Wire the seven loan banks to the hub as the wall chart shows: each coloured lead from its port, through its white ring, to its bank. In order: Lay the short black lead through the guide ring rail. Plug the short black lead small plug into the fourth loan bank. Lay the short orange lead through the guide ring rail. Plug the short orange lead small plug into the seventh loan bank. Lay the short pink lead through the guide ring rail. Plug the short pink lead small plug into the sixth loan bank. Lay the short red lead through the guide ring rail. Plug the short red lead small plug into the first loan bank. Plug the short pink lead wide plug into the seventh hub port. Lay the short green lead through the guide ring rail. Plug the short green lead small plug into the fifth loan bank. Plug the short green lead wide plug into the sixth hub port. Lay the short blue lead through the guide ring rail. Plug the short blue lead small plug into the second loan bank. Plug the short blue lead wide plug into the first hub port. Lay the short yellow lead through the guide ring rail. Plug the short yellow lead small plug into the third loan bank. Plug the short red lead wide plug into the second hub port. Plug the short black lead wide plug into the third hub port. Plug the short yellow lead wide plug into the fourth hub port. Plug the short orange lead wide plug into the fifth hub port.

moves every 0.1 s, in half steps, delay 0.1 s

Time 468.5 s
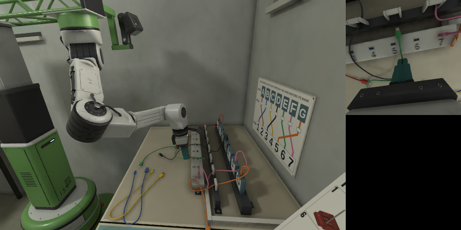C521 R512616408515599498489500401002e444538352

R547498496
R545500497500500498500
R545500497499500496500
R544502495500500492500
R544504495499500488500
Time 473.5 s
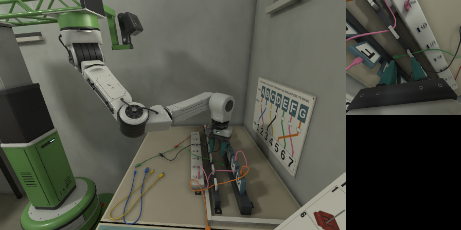C521 R545607402496600504423494564040e465550374

R503500495502574501500
R503500495502574501500
R503500495504576501500
R503502495506576500500
R505504495506574500500e487520512
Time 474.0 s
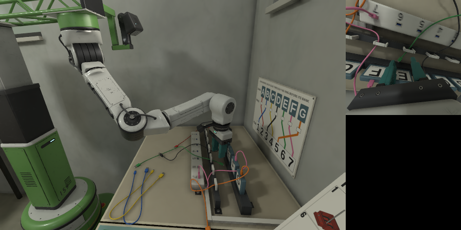C521 R545607401499600510480490598040e462556377

R506504492506574500500
R506506492508574500500
R506508492510574498500
R505506495507558496500
R501502496503530497500
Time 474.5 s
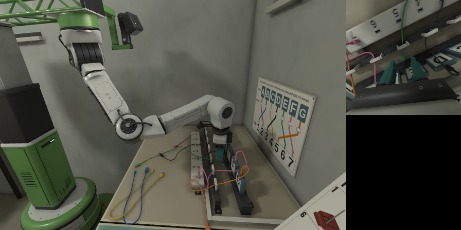C521 R547609399508599515542483589040e458562382

R500500498
hold
hold
R500498500500500500482
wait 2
R500500500
hold
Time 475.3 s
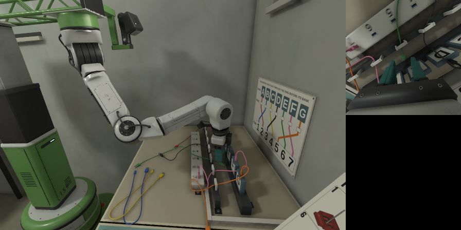C521 R547609398510598515545482588031e457563382

hold
hold
hold
R499510502504502501500
R499530504511506501500e494506501
R500544508515508500500
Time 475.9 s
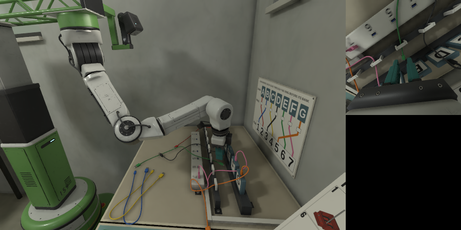C521 R547610399509598517546481587022e457564382

R500542508513508501500
R502536508
R504532507
R501524506
hold
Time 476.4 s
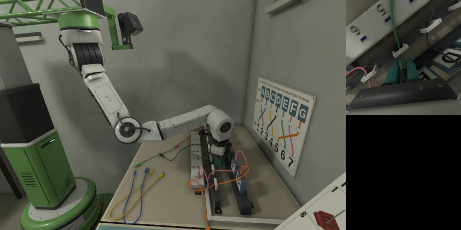C521 R548620401509597523550475583022e456566385

hold
hold
hold
R500500500500500500478
hold
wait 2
